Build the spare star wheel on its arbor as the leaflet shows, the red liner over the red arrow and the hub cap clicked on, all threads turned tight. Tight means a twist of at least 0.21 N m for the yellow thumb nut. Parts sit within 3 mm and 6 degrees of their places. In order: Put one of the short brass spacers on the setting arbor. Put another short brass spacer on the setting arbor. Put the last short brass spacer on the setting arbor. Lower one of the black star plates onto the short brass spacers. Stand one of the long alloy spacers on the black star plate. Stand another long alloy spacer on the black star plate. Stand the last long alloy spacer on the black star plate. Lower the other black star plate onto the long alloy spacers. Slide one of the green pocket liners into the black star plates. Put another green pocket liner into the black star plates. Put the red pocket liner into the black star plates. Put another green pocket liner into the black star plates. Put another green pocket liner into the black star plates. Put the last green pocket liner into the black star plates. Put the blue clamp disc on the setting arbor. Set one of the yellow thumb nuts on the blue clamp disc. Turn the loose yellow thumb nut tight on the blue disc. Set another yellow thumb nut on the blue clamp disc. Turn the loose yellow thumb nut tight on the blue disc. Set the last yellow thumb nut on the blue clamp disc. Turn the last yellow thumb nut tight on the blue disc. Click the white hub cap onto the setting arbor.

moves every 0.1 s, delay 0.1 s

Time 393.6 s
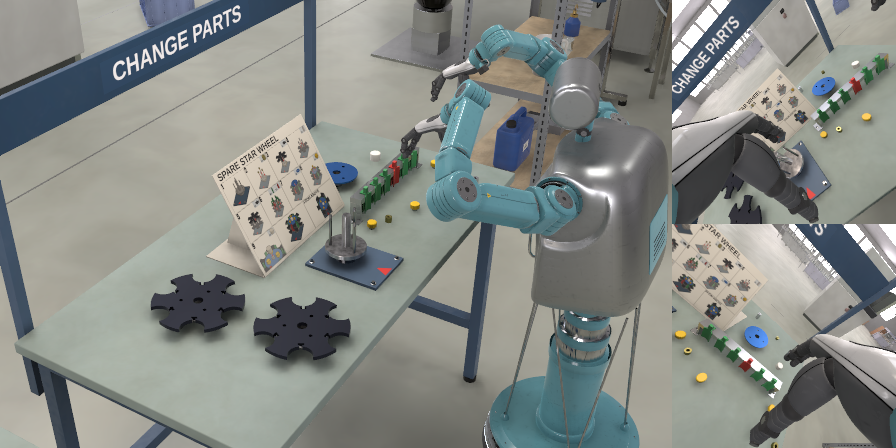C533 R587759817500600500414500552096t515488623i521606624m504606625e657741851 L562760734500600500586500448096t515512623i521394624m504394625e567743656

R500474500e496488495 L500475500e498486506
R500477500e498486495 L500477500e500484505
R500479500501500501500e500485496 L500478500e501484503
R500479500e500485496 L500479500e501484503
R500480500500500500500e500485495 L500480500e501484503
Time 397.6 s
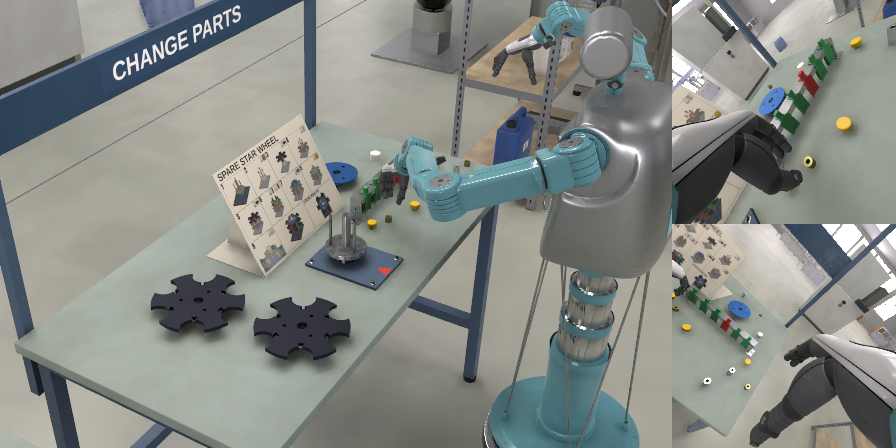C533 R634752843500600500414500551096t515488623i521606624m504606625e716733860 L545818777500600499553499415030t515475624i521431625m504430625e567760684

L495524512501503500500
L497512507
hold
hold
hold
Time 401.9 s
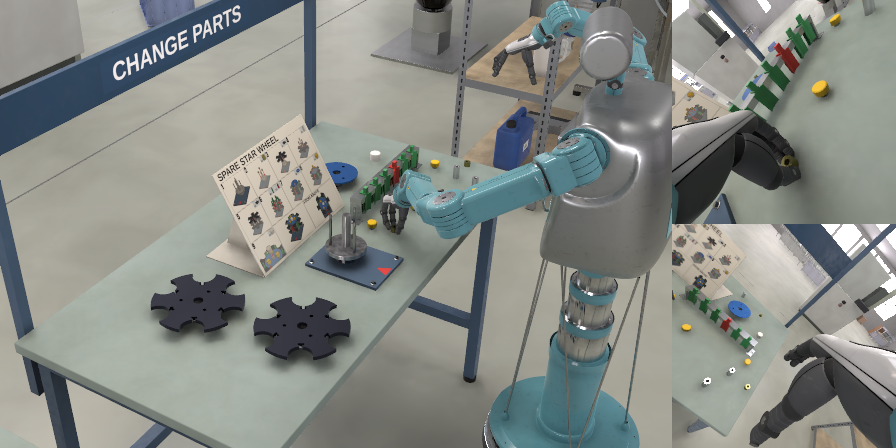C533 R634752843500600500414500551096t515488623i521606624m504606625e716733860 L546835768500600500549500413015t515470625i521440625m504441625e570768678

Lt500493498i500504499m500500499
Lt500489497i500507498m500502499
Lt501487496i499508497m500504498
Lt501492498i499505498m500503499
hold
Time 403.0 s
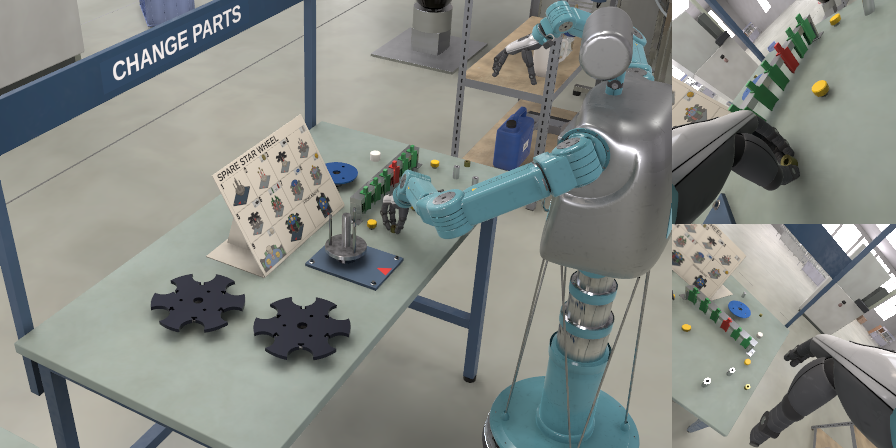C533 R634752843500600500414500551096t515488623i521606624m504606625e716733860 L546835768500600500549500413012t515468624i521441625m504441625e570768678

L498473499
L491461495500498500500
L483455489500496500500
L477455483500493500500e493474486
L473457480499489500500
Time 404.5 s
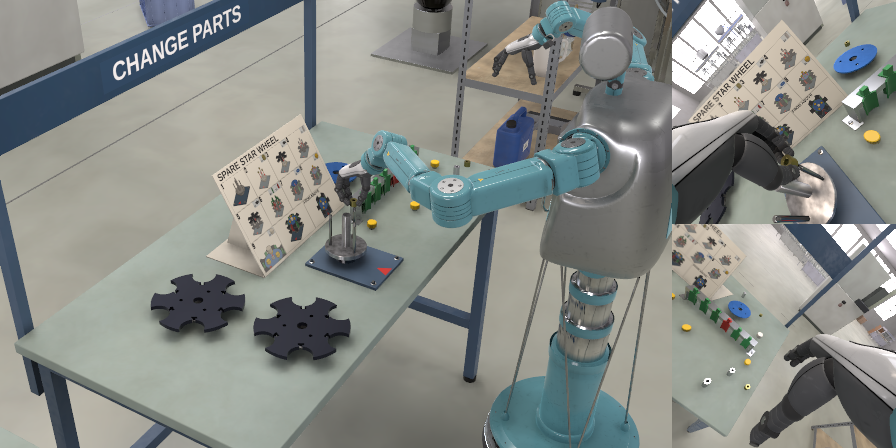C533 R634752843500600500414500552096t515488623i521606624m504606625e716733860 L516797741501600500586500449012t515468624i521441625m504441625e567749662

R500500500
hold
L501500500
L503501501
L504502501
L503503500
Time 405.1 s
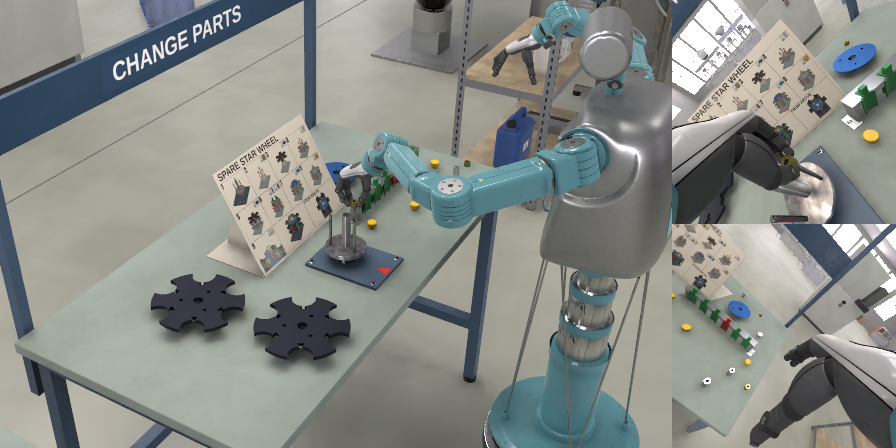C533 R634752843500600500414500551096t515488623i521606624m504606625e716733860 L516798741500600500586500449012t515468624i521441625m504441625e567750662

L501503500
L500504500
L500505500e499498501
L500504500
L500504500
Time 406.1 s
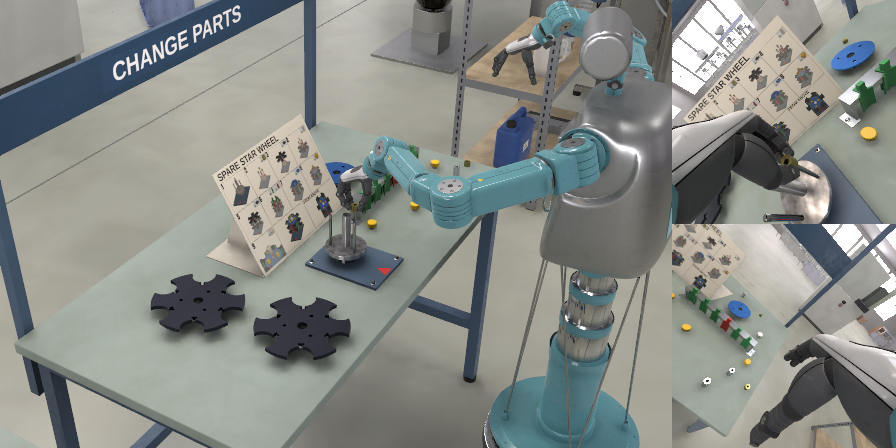C533 R634752843500600500414500552096t515488623i521606624m504606625e716733860 L517801741500600500586500449012t515468624i521441625m504441625e567750661

L500505500
L500511500
L500520500
L500526500
L501530500
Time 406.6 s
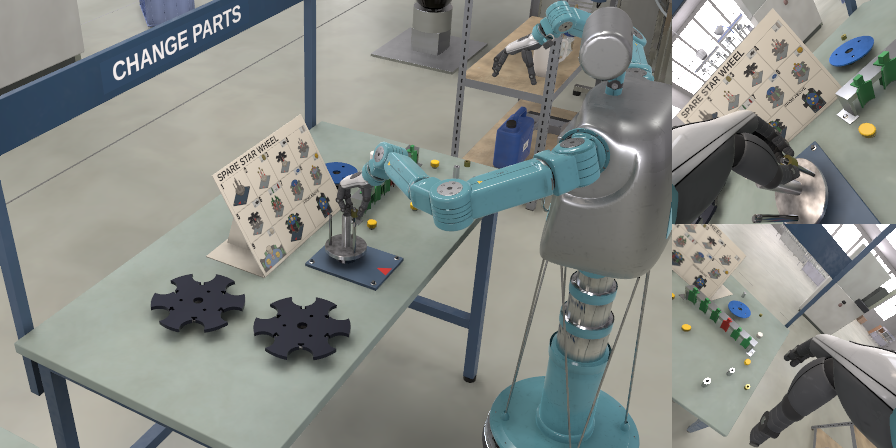C533 R634752843500600500414500551096t515488623i521606624m504606625e716733860 L517807741501600500586500449012t515468625i521441625m504441625e568752662

L501530500
L500528500t501492497i500506498m500504498
L500524500t502491497i500507498
L500517500t502490497m500505498
L500509500t501492498i499506498m501503499
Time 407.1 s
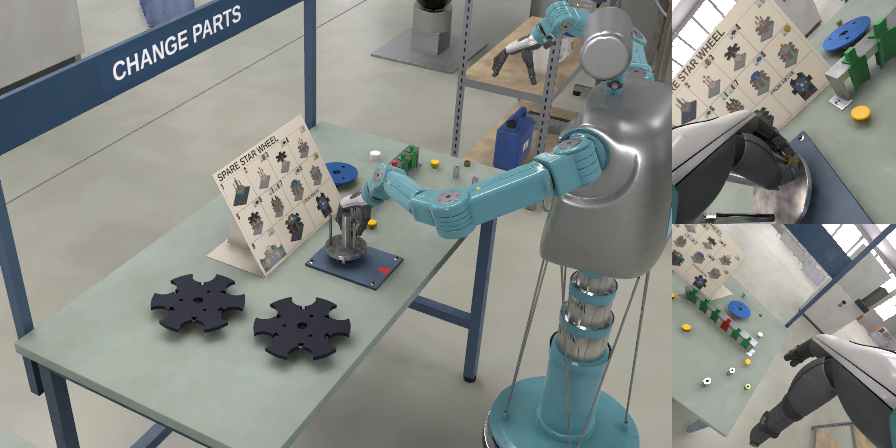C533 R634752843500600500414500551096t515488623i521606624m504606625e716733860 L517821741501600500586500449012t515468624i521441625m504441625e569758664

L501504500t500497499i500502499m500501499
Lt500501500i500499500m500499500
Lt500501500i500499500m500499500
L500500500t500502500i500498500m500498500
Lt500503500i500498500m500498500
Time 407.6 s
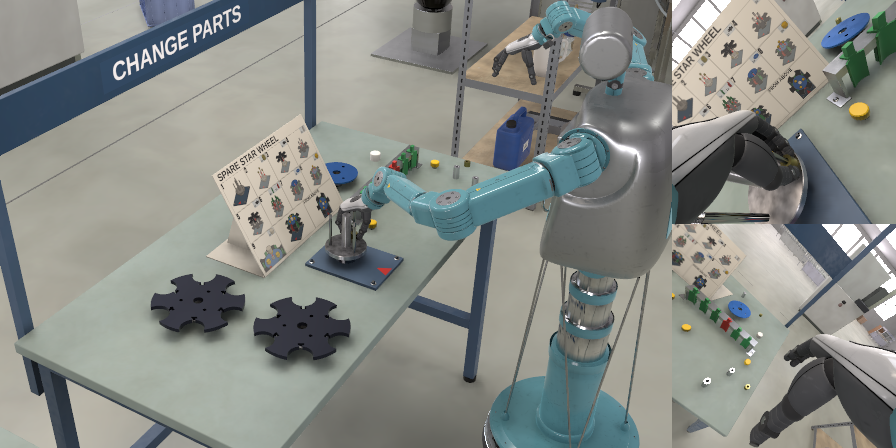C533 R634752843500600500414500551096t515488623i521606624m504606625e716733860 L517823741500600500586500449015t514469624i521440625m504439625e569759664

Lt500506500i500494500m500494500
Li500494500m500494500
Lt501504500
Lt501501500
hold
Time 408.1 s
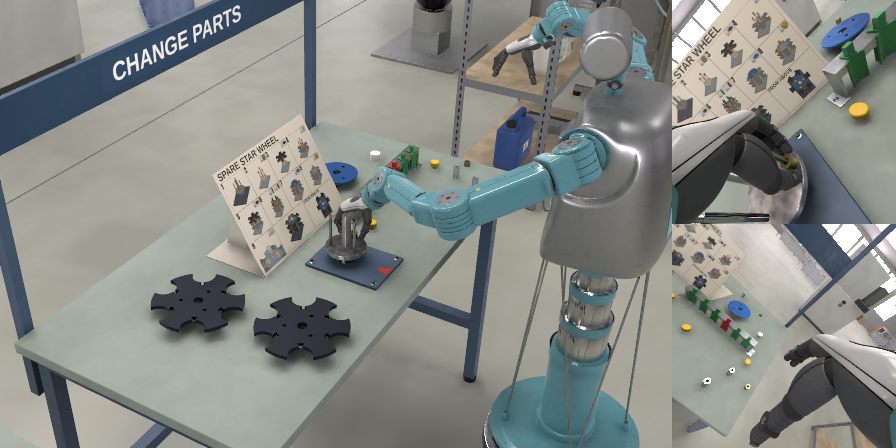C533 R634752843500600500414500552096t515488623i521606624m504606625e716733860 L517823741500600500586500449028t515475624i522433625m504432625e569759664

hold
R497510503t500502501i500498501m500498500 L500489500
R493522506t500507501i500493501m500492500 L500477500
R488535510t500511501i500489501m500488500 L500462500e496481495
R485544513t500512500i500487500m500488500 L500452500
R484549515t500512500i500489500m500488500 L502447499
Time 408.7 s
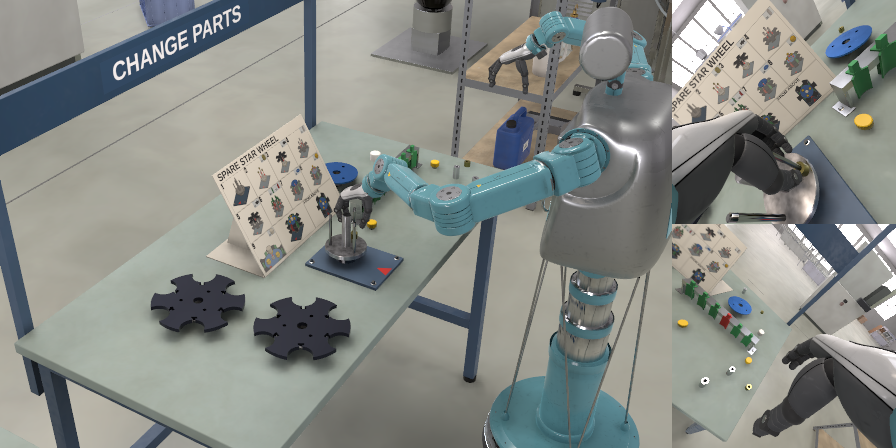C533 R630763846500600500414500551084t515497624i521596626m504596625e717735860 L517811741500600500586500449028t515475624i522433625m504432625e568755662

R484550515t500512500i500489500m500488500 L506449496
R483550515500499501500t500514500i500488500m500488500 L517455489
R483550515t500513500i500489500m500488500e492512500 L527461482
R484550515t500511500i500488500m500488500e489512500 L532464479
R484549515t500509500i500495500m500493500 L533464478499500500500
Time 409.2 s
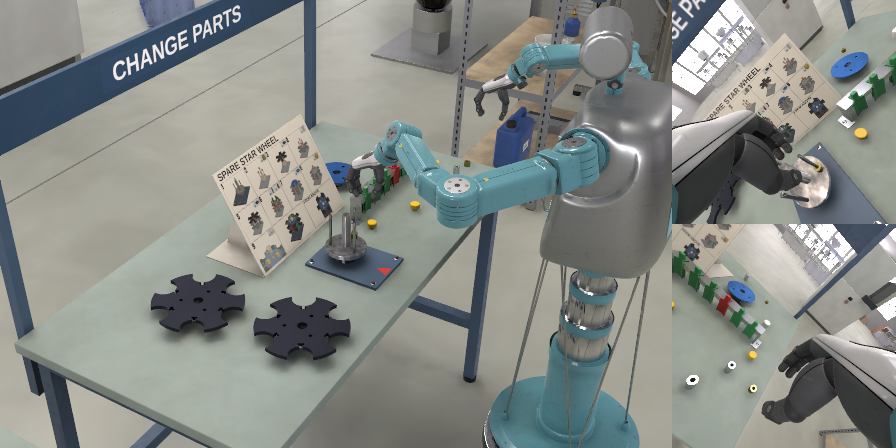C533 R622789854500600500414500551046t515517624i521577626m504578625e715743860 L525786735500600500586500449028t515475624i522433625m504432625e569745655

R483550515500500500500t500502500i500494500m500495500 L534465478
R483550515t500502500m500497500 L534464478
R483550515m500499500 L534464478
R484547514t501511498i500493498m500496499 L534464478500501499500
R486539512t500501500i500499500m500499500 L534464478
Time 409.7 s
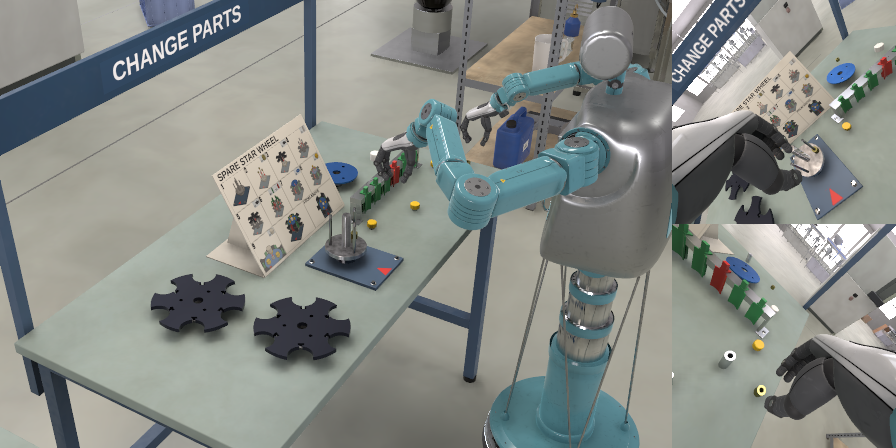C533 R613816862500600499414501551033t515523624i521569626m504571625e707752860 L543767724499600500586501449028t515475624i522433625m504432625e575738642

R490528508t500507499i500496499m500497499 L532466479
R495514504t499497501i500503501m500501501 L526472483
R498504502m500501500 L519480488
L510489494
Rt500498500
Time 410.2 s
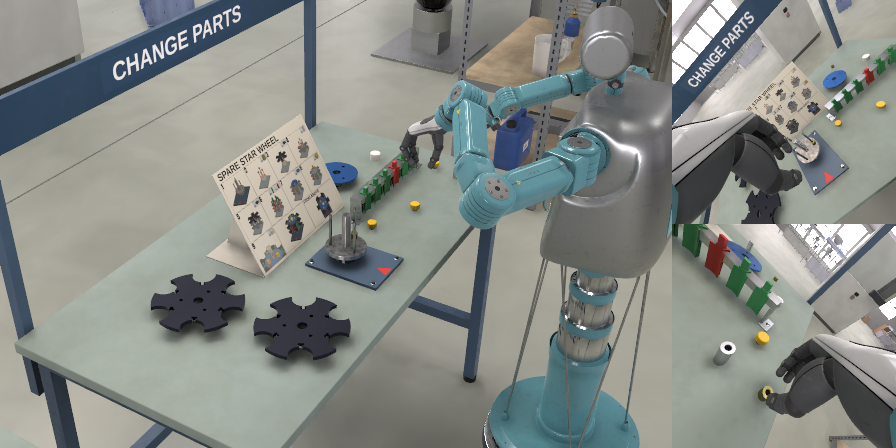C533 R610826865500600500414500551029t515525624i521569625m504569625e701758858 L557753715499600500586500449028t515475624i522433625m504432625e581732634

L500500500
hold
R500500500
R500504500
R500509499e498499501
R501515499e497503500 Le501498499
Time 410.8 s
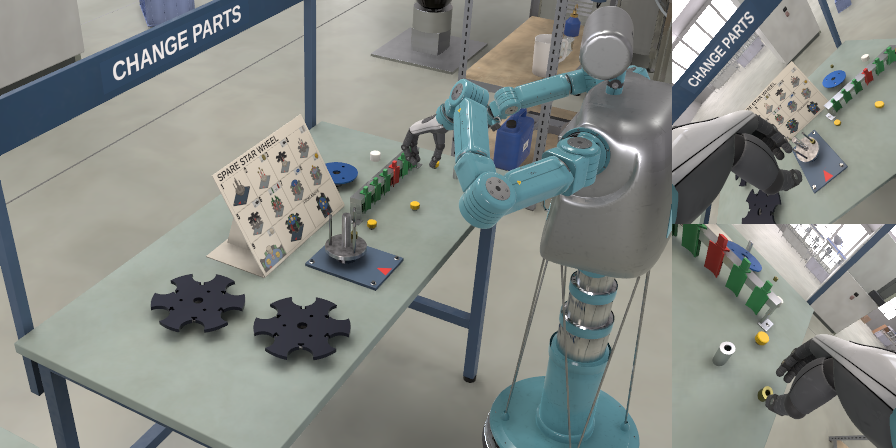C533 R610826865500600500414500551030t515524624i521569626m504570625e701758858 L557752714500600500586500449028t515475624i522433625m504432625e581732634

R500518500
R501516500
R500511500
R500506500
hold
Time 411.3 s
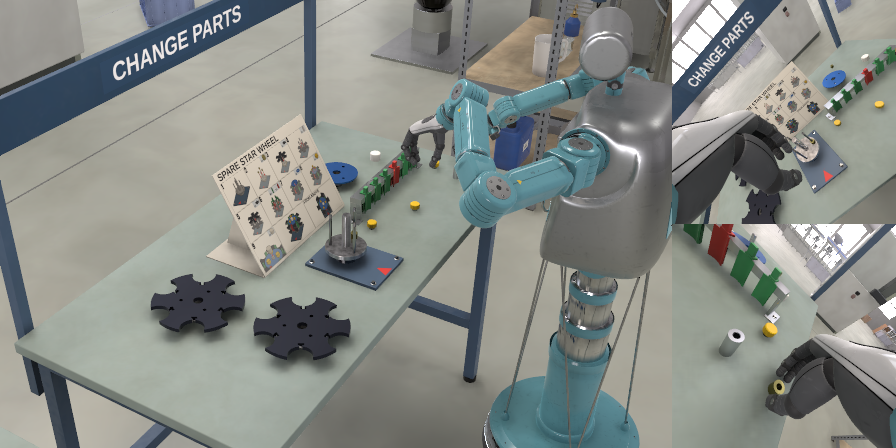C533 R610834865500600500414500551031t515524624i521569626m504570625e700761858 L557752715500600500586500449028t515475624i522433625m504432625e581732634

hold
Rt500503500i500496500m500498500
Rt500505500i500494500m500496500
Rt500505500i500494500m500496500
Rt500505500i500494500m500496500
Rt500504500i500494500m500496500
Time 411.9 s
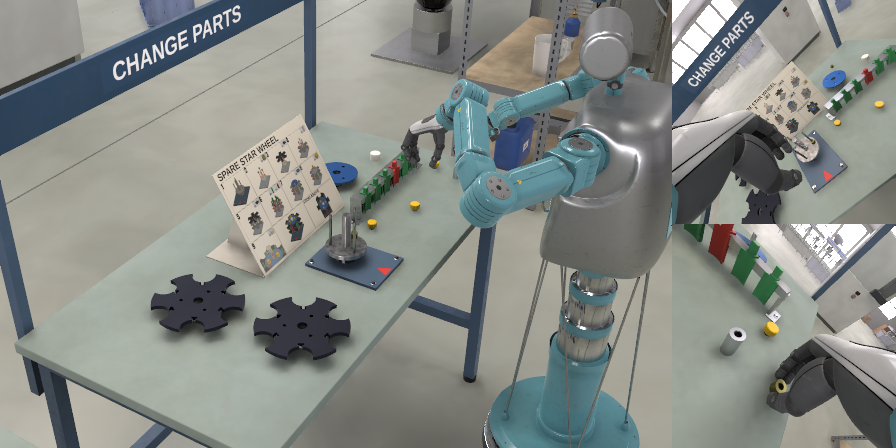C533 R610835865500600500414500551022t515528624i521564626m504566625e700761857 L557752714500600500586500449028t515475624i522433625m504432625e581732634

Rt500504500i500494500m500496500
Rt500504500i500498499m500496500
Rt500499500m500496500
Rm500495500
Rt500505499i500496500m500500499
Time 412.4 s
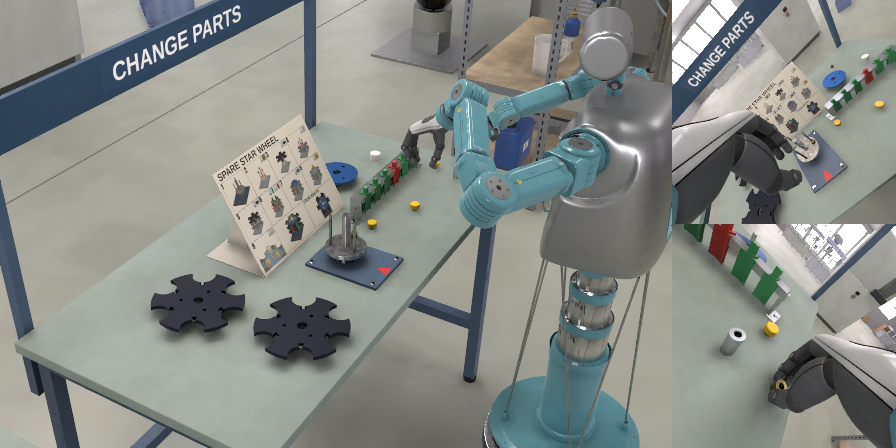C533 R610834865500600500414500551014t515531625i521559625m504561625e700761857 L557752714500600500586500449028t515475624i522433625m504432625e581732634

Rt501511497i500494499m500500499
Rt501512497
Ri499494498
Rt501509498m500497499
Rt501508498
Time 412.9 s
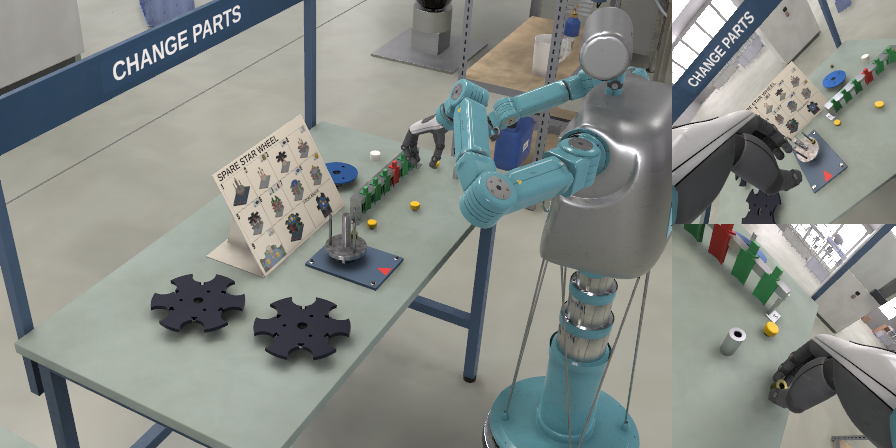C533 R610834865500600500414500551012t515533624i521558626m504561625e700761857 L557752714500600500586500449028t515475624i522433625m504432625e581732634

hold
hold
hold
R500499500
R500490500
R500478499500499500500t501509497i500493497
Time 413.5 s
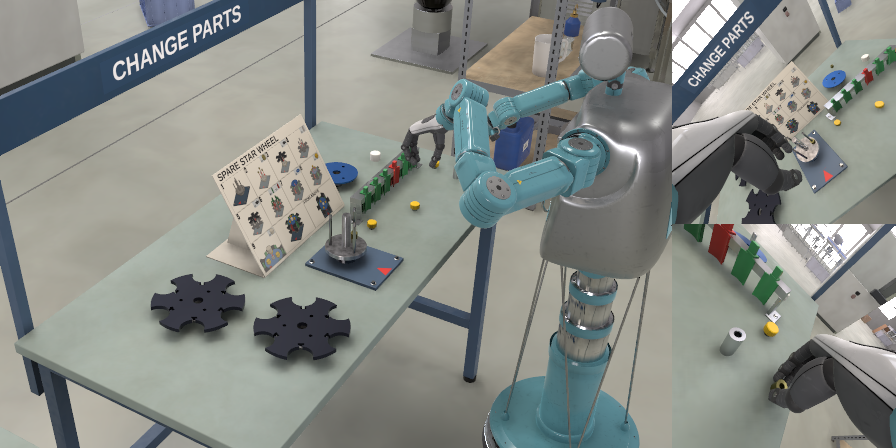C533 R610834865500600500414500551012t515533624i521558626m504561625e700760858 L557753715500600500586500449028t515475624i522433625m504432625e581732634

R502467492500493500500t501510497
R505461483500486500500
R508459476500479500500i499493498
R509461471500474500500t502512497i499492498m500497499
R509463468500472500500i499492497
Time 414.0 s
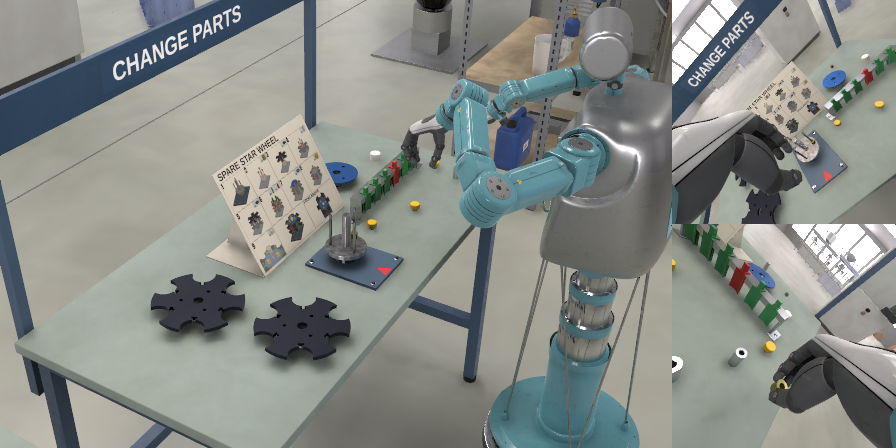C533 R612818859500600500406500534012t514533624i521558625m504561625e706753860 L557752715500600500586500449028t515475624i522433625m504432625e581732634

R509463467500472500500m500496499
R510463467499472499500i499491497
R510465468499473499500
R507472474499478500500
R505480482500484500500
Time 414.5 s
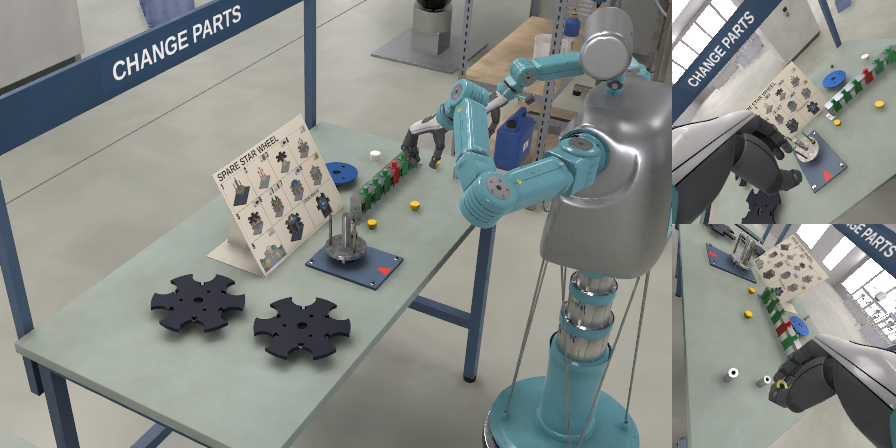C533 R617798842500600500401500485011t515533624i521558626m504560625e711745860 L557752714500600500586500449028t515475624i522433625m504432625e581732634

R502490491e500493501
R500496497499497500500e499496500
R500500500e499499500
hold
hold
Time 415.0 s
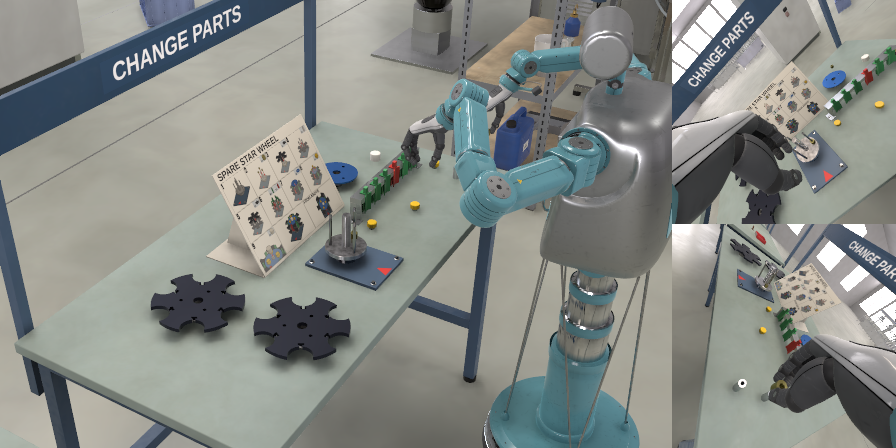C533 R618793837500600500405500470011t515533624i520558626m504560625e711743861 L557752715500600500586500449028t515475624i522433625m504432625e581731634

hold
B502500505
B505500513
B508499522
B512499531
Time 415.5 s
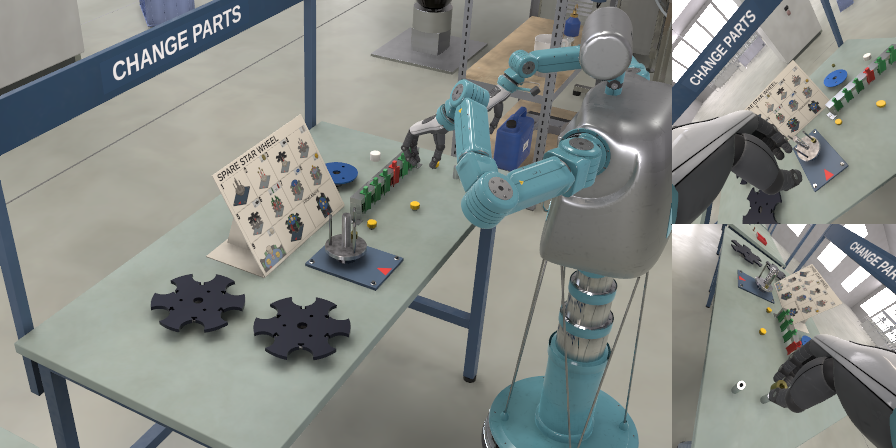C533 R616793836500600500405499468011t515533624i520558626m504560625e708743862 L557752713500600500587500450028t515475624i522433625m504432625e582732633

B515500540
B518500548
B521499555
B523499562
B525500567
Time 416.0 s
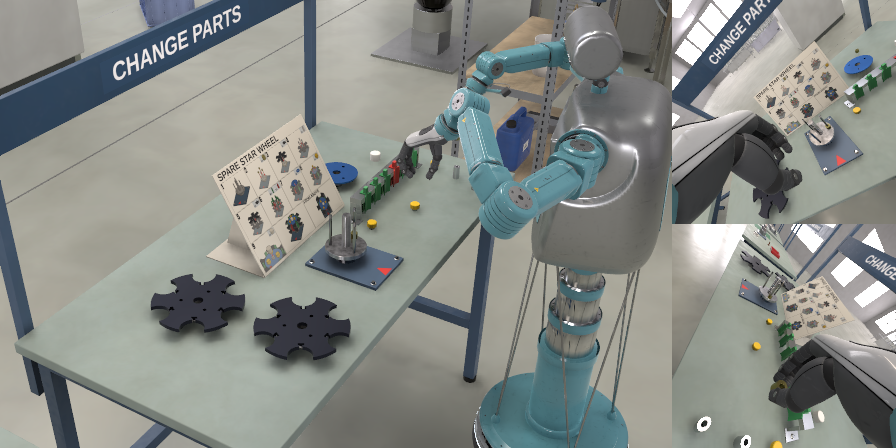C533 R591793829500600500412500453011t515533624i520558626m504560625e678743869 L553752697500600500594500465028t515475624i522433625m504432625e591732623

B527500571
B528500575
B529500578
B530500580
B530500580
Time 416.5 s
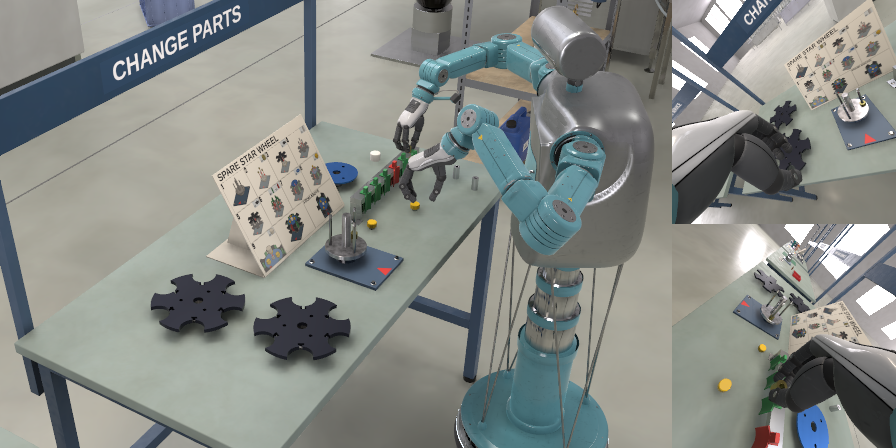C533 R553793807500600500428500431011t515533624i520558626m504560625e626743870 L553752670500600500600500492028t515475624i522433625m504432625e611732609

B530500579
B529500577
B528500575
B526500571
B525500566
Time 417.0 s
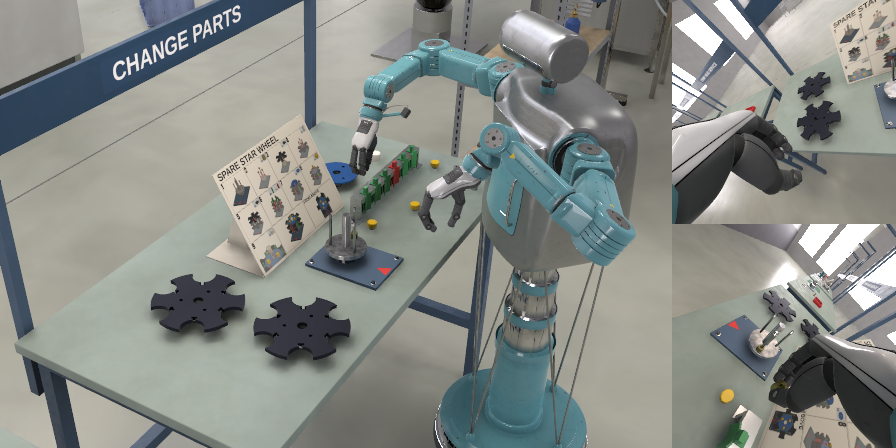C533 R521793773500600500452500412011t515533624i520558626m504560625e572743854 L561752642500600500598500522028t515475624i522433625m504432625e635732601

B523499560
B520499554
B517500546
B514500538
B511499530
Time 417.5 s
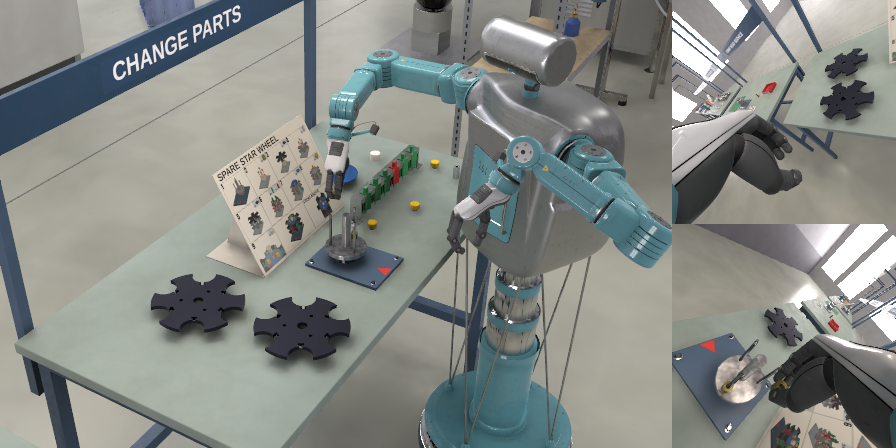C533 R504793742500600500472500404011t515533624i520558626m504560625e536743833 L573753624500600500590500543028t515475624i522433625m504432625e654732600

B508499521
B505500512
hold
Rt501511497i500491496
hold
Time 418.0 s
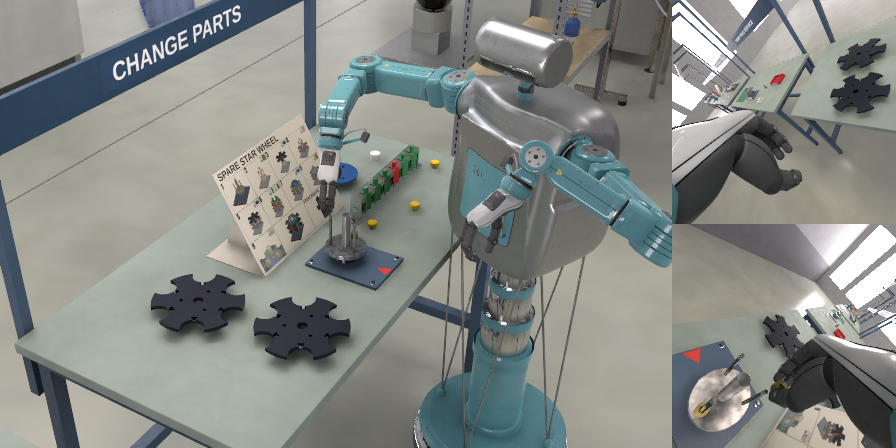C533 R501793731500600500479500402011t515533624i520558626m504560625e526743824 L577753618500600500587500550028t515475624i522433625m504432625e660732600

hold
hold
hold
hold
hold
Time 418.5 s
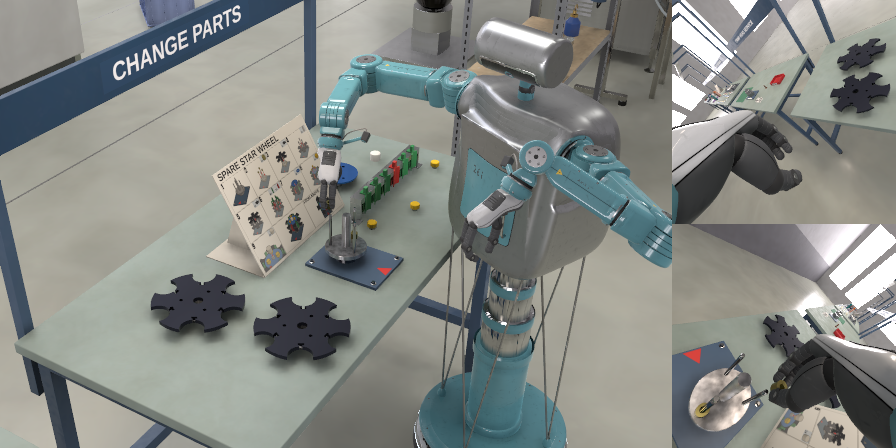C533 R501793732500600500479500402011t514533625i521557625m504560625e526743824 L577752618500600500587500549028t515475624i522433625m504432625e659732600

R500504500
R500508499
R500510498
R500509498500501500500
R500506499
hold
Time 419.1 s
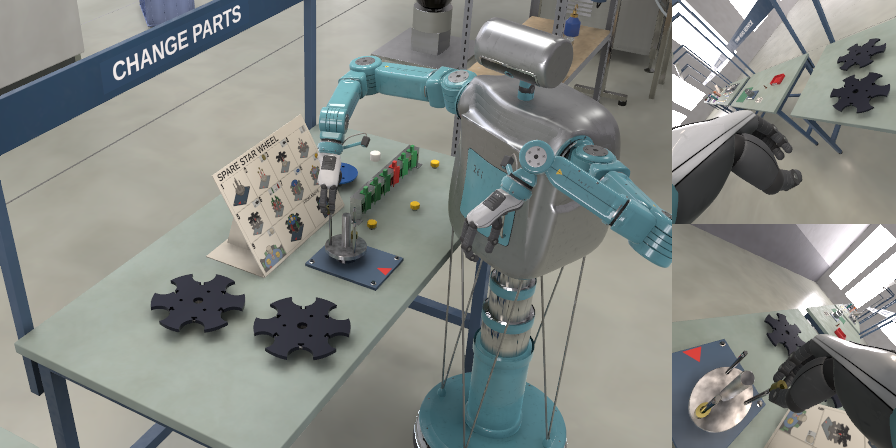C533 R501797731500600500479500402011t514533625i521557625m504560625e525744824 L577752618500600500587500549028t515475624i522433625m504432625e659732600

hold
hold
R501500500
R503501500
R503502500
R502503500
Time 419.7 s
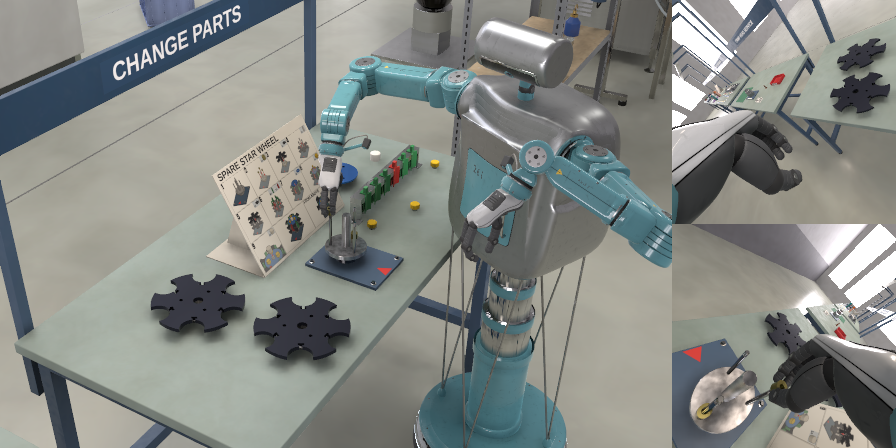C533 R501798731500600499478500402011t514533625i521557625m504560625e526745824 L577752618500600500587500549028t515475624i522433625m504432625e659732600

R501503500
R500504500
R500505500
R500504500
R500502500
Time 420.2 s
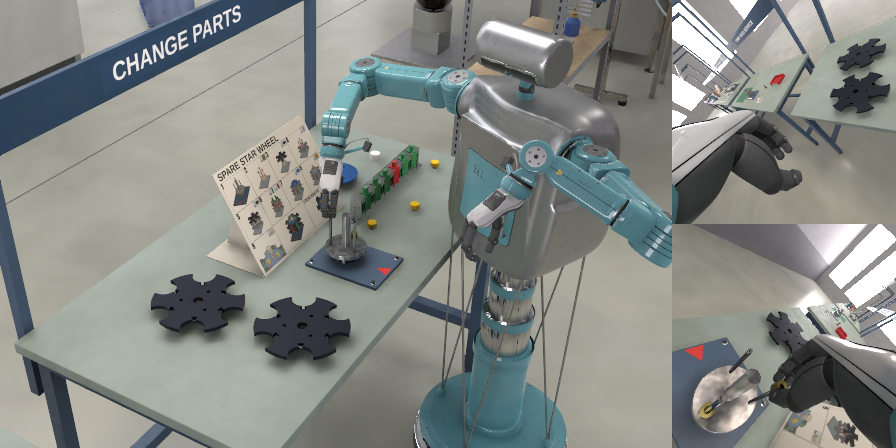C533 R502800731500600500478500402011t514533625i521557625m504560625e526745824 L577752618500600500587500549028t515475624i522433625m504432625e659732600

R500501500
hold
Rt503512497m501496498
hold
R500502500
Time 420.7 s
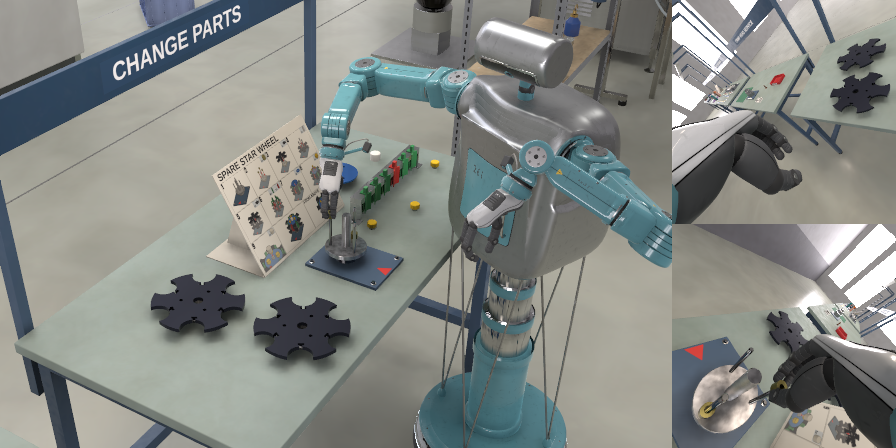C533 R502800731500600500478500402011t515532625i521557625m504560625e526745824 L577752618500600500587500549028t515475624i522433625m504432625e659732600

R500507500
R500515500
R500524500
R500529500
R501530500
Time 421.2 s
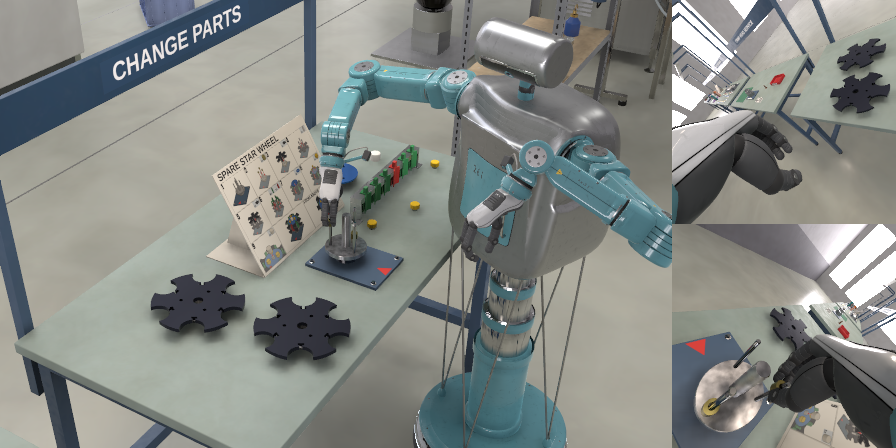C533 R502808731500600500478500402011t515532625i521557625m505560625e526747823 L577752618500600500587500549028t515475624i522433625m504432625e659732600

R501529500
R501526500
R500521500
R500513500
R500507500t501507498i500496499m500498499
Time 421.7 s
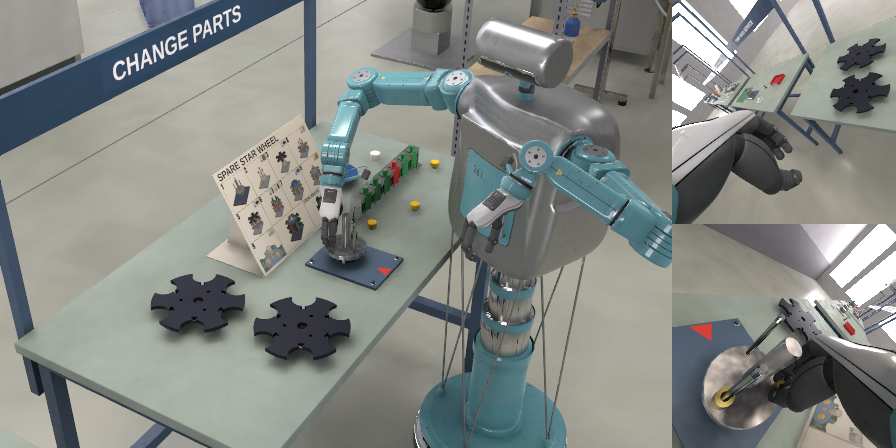C533 R502821731500600500478500402011t515532625i521557625m505560625e525753821 L577752618500600500587500549028t515475624i522433625m504432625e659732600

Rt500501500i500499500m500499500
Rt500499500i500501500m500501500
Rt500498500i500501500m500502500
Rt500498500i500502500m500502500
Rt500498500i500503500m500503500
Rt500495500i500508500m500506500
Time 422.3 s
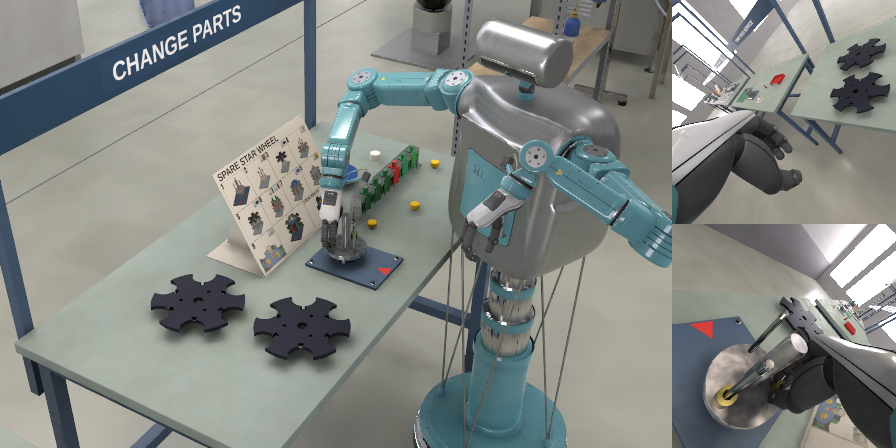C533 R502822731500600500478500402016t515530625i521559625m504562625e525753821 L577753618500600500587500549028t515475624i522433625m504432625e659732600

Rm500505500
Rt501497499i500506500
hold
hold
Rt500501500
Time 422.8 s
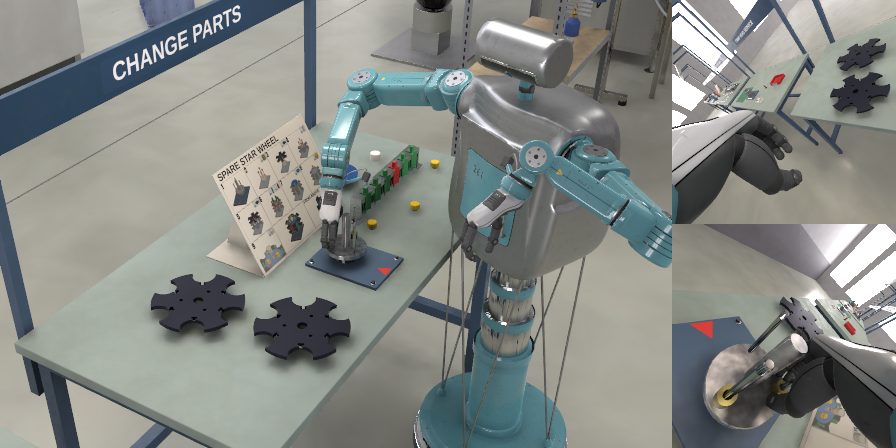C533 R502822731500600500478500402028t515525624i521568625m504568625e525753821 L577752618500600500587500549028t515475624i522433625m504432625e659732600

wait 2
R500491500
R500481500
R500468500
R500459500
R500453500e500481505
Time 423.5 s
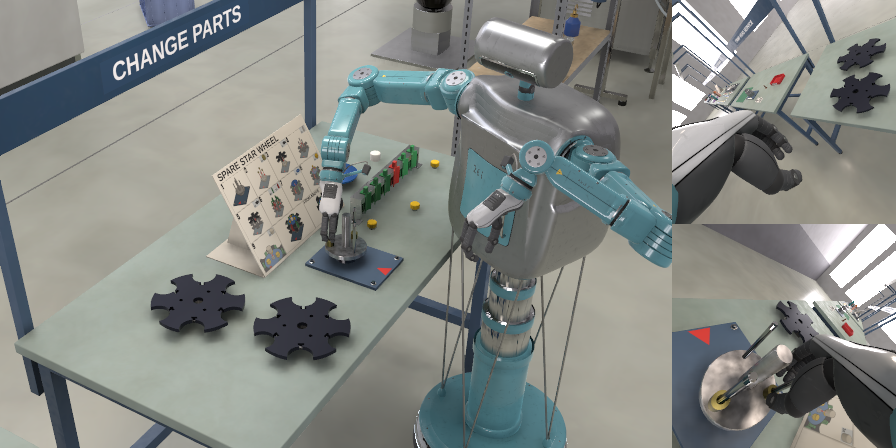C533 R502815731500600499478499402027t515526624i521568625m504568625e526751822 L577752618500600500587500549028t515475624i522433625m504432625e659732600

R499453502t500498500i500502500m500502500
R491458508500504500500
R482465516501508500500
R475469522500511499500
R473472523500511499500
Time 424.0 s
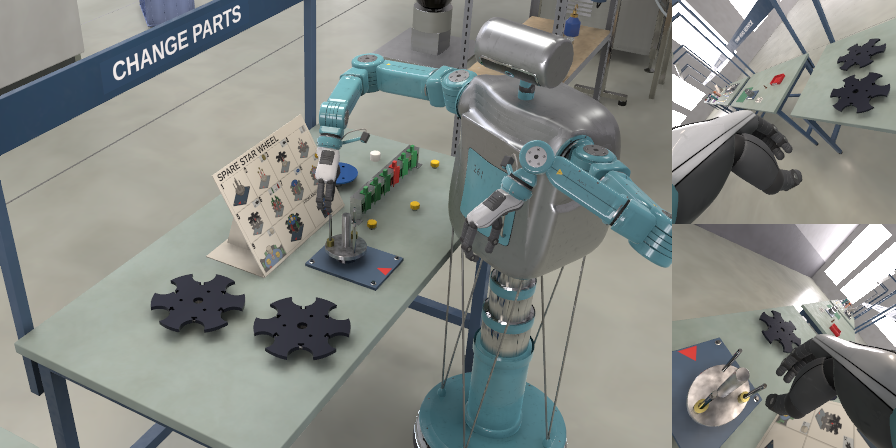C533 R498792735500600500473500404030t515524624i522570625m504569625e527742826 L577753618500600500587500549028t515475624i522433625m504432625e660731600

R478478519500509500500
R485485513500507500500
R493493507
hold
hold
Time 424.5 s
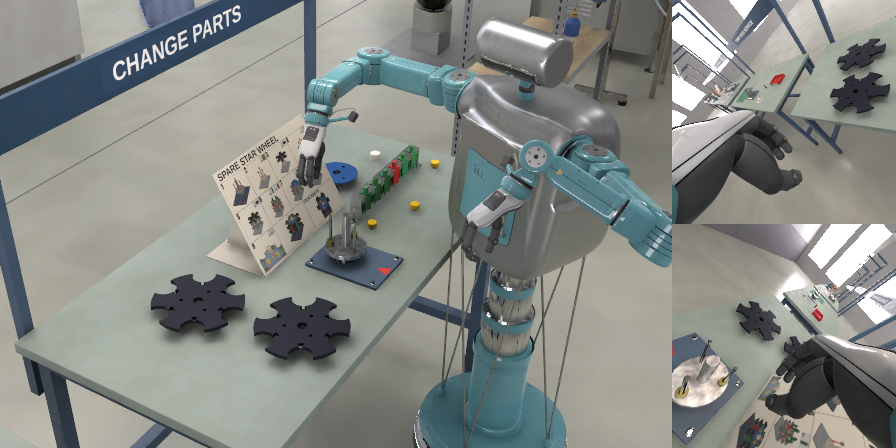C533 R489782743501600499459500409031t515524624i522570625m504569625e530739830 L577752618500600500587500549028t515475624i522433625m504432625e660731600

hold
B497498497
B489492488
R500500501 B477483476
R500499504500500501500 B465475465
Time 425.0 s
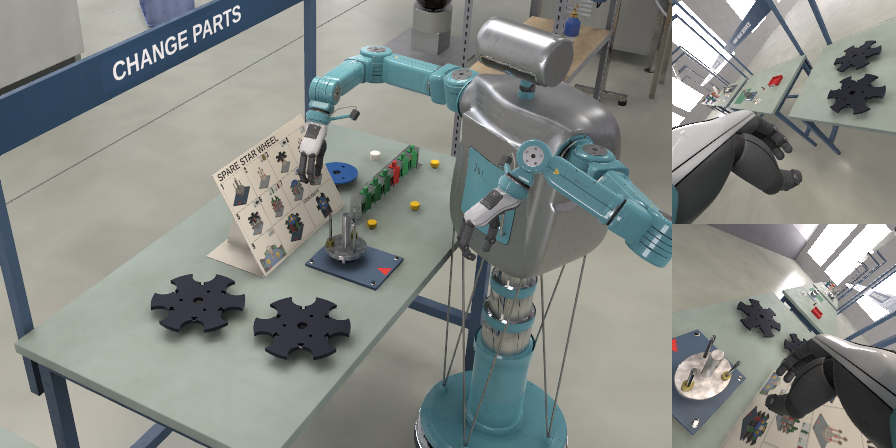C533 R490782749501600500457500410031t515524624i522570625m504569625e532739833 L576753622500600500588499547028t515475624i522433625m504432625e659731602

B457470457
R502500502 B453468453
B453468452
B456470456
B463474463
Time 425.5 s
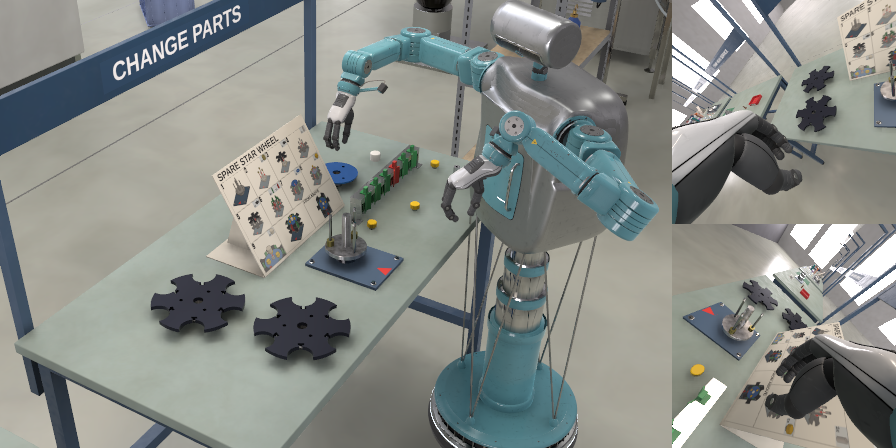C533 R509782799500600500442500418031t515524624i522570625m504569625e563739872 L572752659500600500595500532028t515475624i522433625m504432625e650731623

B473481473
B486490484
hold
hold
hold
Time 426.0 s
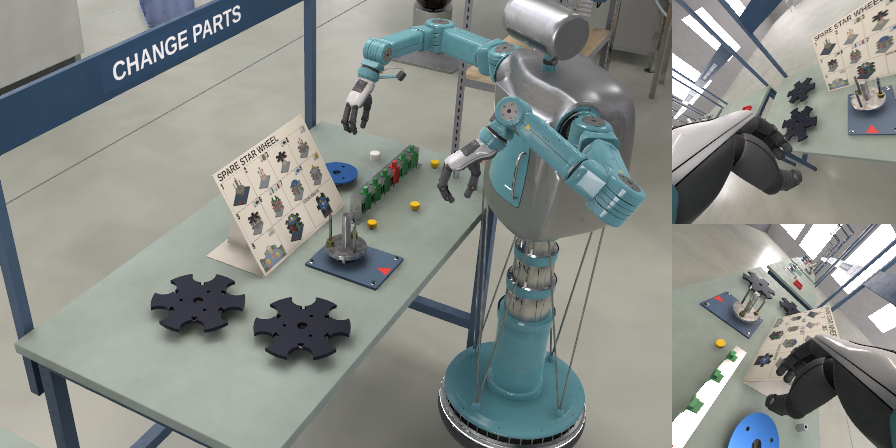C533 R520782818500600500437500422031t515524624i522570625m504569625e582739891 L573752674500600500597500525028t515475624i522433625m504432625e647731635

R500499501
hold
hold
hold
R493501512500507500500
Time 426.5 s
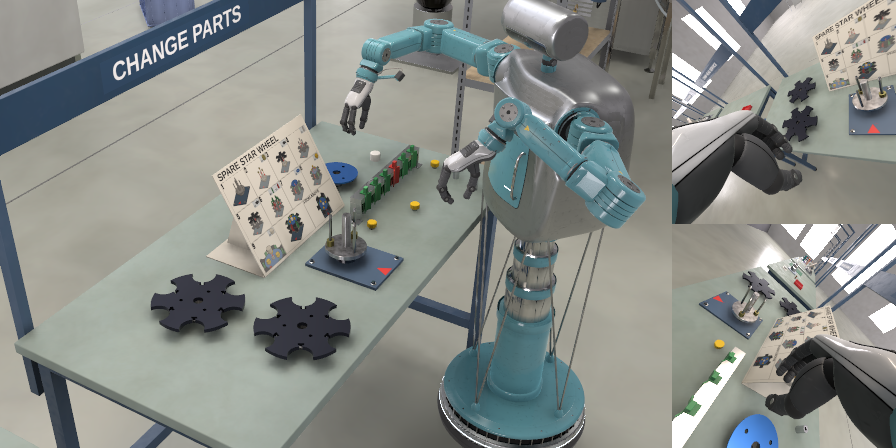C533 R519782817500600500437500422031t515524624i522570625m504569625e582739890 L572753674500600500597500525028t515475624i522433625m504432625e647731634

R486503525500513500500
R482512533500513500500
R480522536500510500500
R480530538500507500500
R481532538500505500500
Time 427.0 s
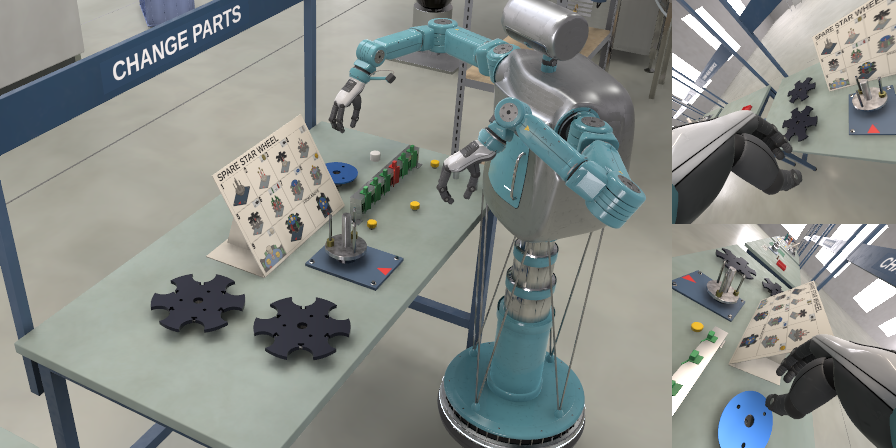C533 R511788832500600500424500435031t515524624i522570625m504569625e585740892 L572752674500600500597500525028t515475624i522433625m504432625e647731635

R481533538500505500500
R481532538500505500500
R481533538501505500500
R481533538501505500500
R481532537500504501500
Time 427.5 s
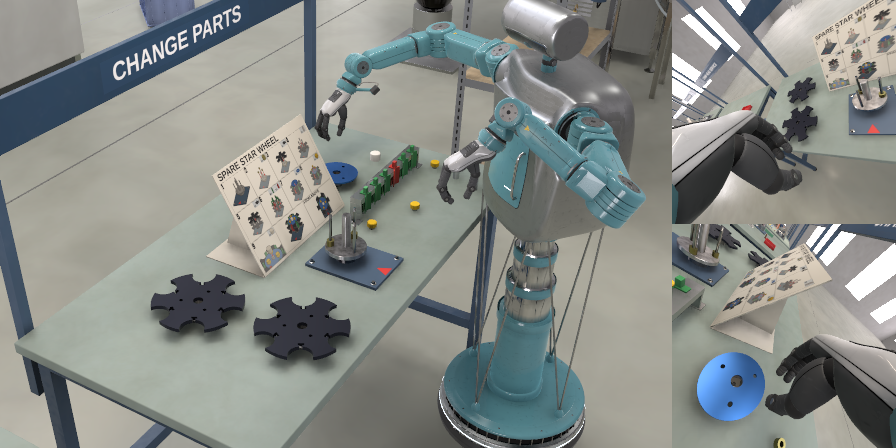C533 R501806853501600500418501442031t515524624i522570625m504569625e586743892 L572752674500600500597500525028t515475624i522433625m504432625e647731635

R480532537500504501500
R480532537501505500500
R481531536501505500500
R485525529501504501500e484514485
R490518521e487510488
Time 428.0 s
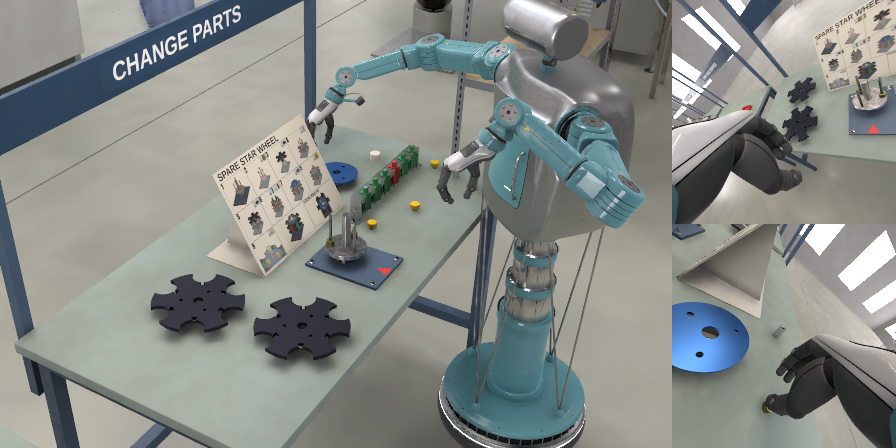C533 R491823872501600499414501449031t515524624i522570625m504569625e579751886 L572752674500600500597500525028t515475624i522433625m504432625e647731635

R494509512
R498504504500501500500
hold
R500499500
hold
